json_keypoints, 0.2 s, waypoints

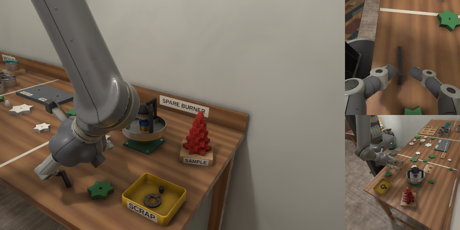R 307 -94 866, 0 65 -76, 99 8 7, 24, tips 0 -25 176, 30 124 157, 0 23 178, -30 124 157. Camera 65 -576 1239, 74 52 -43, 59 -80 5
{"arm": {"points": [307.3, -171.2, 958.0, 284.9, -95.5, 864.9, 328.8, -91.8, 867.9], "thumb": [0.0, -24.8, 175.6], "index": [30.3, 124.2, 156.8], "middle": [0.0, 22.7, 178.1], "ring": [-30.3, 124.1, 157.1]}}

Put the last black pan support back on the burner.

{"arm": {"points": [307.5, -171.1, 942.1, 284.9, -95.5, 849.1, 328.8, -91.7, 852.0], "thumb": [0.0, -24.5, 175.5], "index": [30.3, 124.0, 157.6], "middle": [0.0, 23.2, 178.1], "ring": [-30.3, 123.6, 157.2]}}
